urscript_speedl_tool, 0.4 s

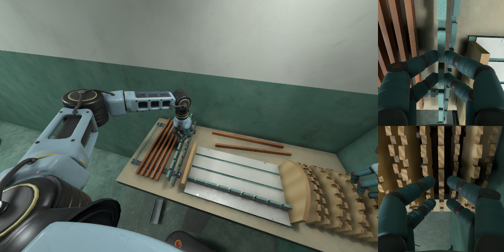R 605 458 160, 0 100 0, 96 0 -29, 15, tips 19 -15 131, 19 16 131, -19 16 131, -19 -16 131. L -31 506 440, 0 100 0, 97 0 -26, 2, tips 19 10 130, 19 -9 130, -19 -9 131, -19 10 130. Base. Camera 619, 0 70 71, 100 0 0

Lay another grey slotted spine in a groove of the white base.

speedl(in_tool([0.000, 0.000, 0.000, 0.00, 0.00, 0.00]), a=5) # right
rq_move(222) # right
set_thumb([0.000, 0.000, 0.000]) # right
set_index([0.000, 0.000, 0.000]) # right
set_middle([0.000, 0.000, 0.000]) # right
set_ring([0.000, 0.000, 0.000]) # right
speedl(in_tool([-0.059, 0.130, -0.118, 0.02, -0.01, -0.66]), a=5) # left
rq_move(255) # left
set_thumb([0.000, 0.000, 0.000]) # left
set_index([0.000, 0.000, 0.000]) # left
set_middle([0.000, 0.000, 0.000]) # left
set_ring([0.000, 0.000, 0.000]) # left
set_base([0.000, 0.000, 0.000])
